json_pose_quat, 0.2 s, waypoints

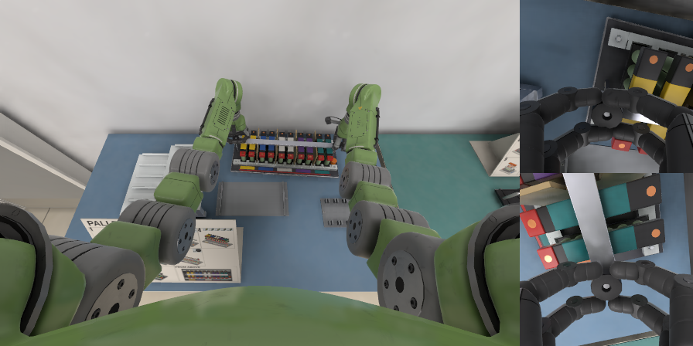R 615 -331 99, -2 0 -100, 96 -28 -2, 6, tips 19 -10 129, 18 11 131, -18 9 130, -18 -9 130. L 643 101 98, 0 1 -100, 13 -99 -1, 0, tips 20 3 128, 18 -11 132, -18 0 128, -18 12 131. Base. Head 0 62. Camera 102 -1 822, 47 0 -88, 0 -100 0
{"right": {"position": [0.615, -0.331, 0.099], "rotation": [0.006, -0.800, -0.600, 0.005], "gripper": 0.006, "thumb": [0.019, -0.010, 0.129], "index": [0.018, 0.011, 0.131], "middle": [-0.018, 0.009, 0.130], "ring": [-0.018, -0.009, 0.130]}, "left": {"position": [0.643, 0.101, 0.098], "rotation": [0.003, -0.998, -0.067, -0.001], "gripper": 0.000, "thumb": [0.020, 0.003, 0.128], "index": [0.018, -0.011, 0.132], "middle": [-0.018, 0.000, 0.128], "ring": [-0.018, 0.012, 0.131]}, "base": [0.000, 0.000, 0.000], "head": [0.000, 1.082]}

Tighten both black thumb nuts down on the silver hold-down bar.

{"right": {"position": [0.615, -0.330, 0.100], "rotation": [0.006, -0.800, -0.600, 0.004], "gripper": 0.000, "thumb": [0.019, -0.008, 0.128], "index": [0.018, 0.006, 0.128], "middle": [-0.018, 0.007, 0.130], "ring": [-0.018, -0.007, 0.129]}, "left": {"position": [0.643, 0.100, 0.100], "rotation": [0.002, -0.999, -0.037, 0.000], "gripper": 0.003, "thumb": [0.019, 0.009, 0.130], "index": [0.018, -0.009, 0.130], "middle": [-0.018, -0.009, 0.130], "ring": [-0.018, 0.010, 0.130]}, "head": [0.003, 1.081]}
